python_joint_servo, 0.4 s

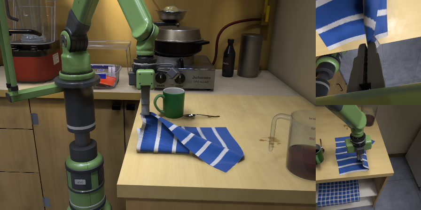R joints 0 33 108 -17 40 -55, 411 -12 912, 7 -6 -100, 77 -63 10, 2. Camera 1002 -519 1234, -68 64 -35, 68 73 1
arm.servo_j([-0.007, 0.582, 1.890, -0.291, 0.695, -0.962])
arm.gripper.move(0.002)

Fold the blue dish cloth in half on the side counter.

arm.servo_j([-0.130, 0.544, 2.202, -0.409, 0.372, -0.554])
arm.gripper.move(0.001)
